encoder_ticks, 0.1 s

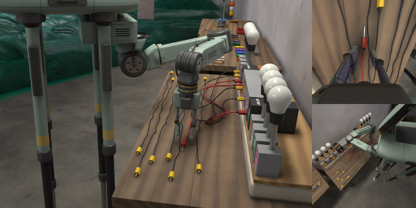R joints 4 102 81 130 -105 -89 -19, 342 -337 46, 0 1 -100, -90 43 0, 34. Torso joints 592. Base. Camera -55 -1389 588, 25 90 -37, 97 -26 2
2096,3205,2972,3529,854,1033,1827,34,592,0,0,2048

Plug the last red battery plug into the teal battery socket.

2096,3211,2973,3531,856,1036,1825,24,591,0,0,2048
